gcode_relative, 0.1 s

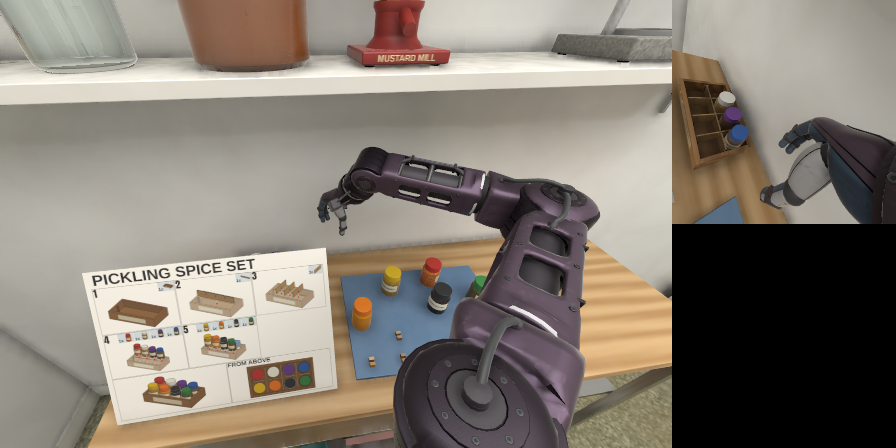R 422 -435 221, 0 0 -100, 98 -22 0, 53, tips 13 7 105, 20 72 106, 5 72 106, -8 34 55, -17 33 50. Base. Head -50 38. Camera 105 -69 604, 51 -60 -62, -76 -64 0

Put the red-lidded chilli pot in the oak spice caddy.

G91 G1 X-18.9 Y-13.7 Z4.7 A-0.4 B0.0 C-1.9 S52.6
